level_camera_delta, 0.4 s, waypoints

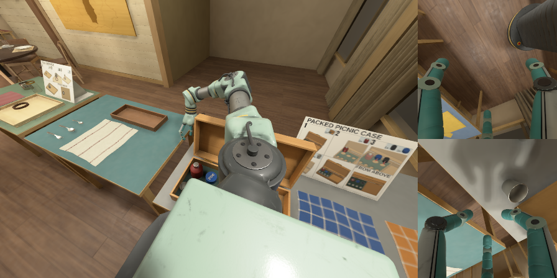R -109 587 587, -9 96 -28, 2 -28 -96, 60, tips 0 -38 146, 33 19 146, -33 19 147. L -326 284 -592, 0 100 0, 39 0 92, 142, tips 0 82 147, 71 -41 147, -71 -41 147. Base. Head -67 46. Camera 1481, 0 72 70, 100 0 0

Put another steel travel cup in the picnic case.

R577496491484529494499t500500500i500500500m500500500 L501500500 B500500500 E501500
